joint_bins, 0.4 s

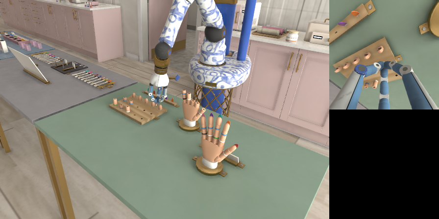R joints 17 37 -6 116 -8 27 -26, 434 -181 80, -3 -12 -99, 98 19 -6, 0, tips 0 -7 146, 6 3 146, -7 4 146. Torso joints 592. Base. Camera 1420 226 622, -82 -31 -49, -36 93 2

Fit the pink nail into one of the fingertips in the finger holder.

176 121 169 145 118 120 47 0 128 128 128 128 128 128 128 128 128 128 128 128 128
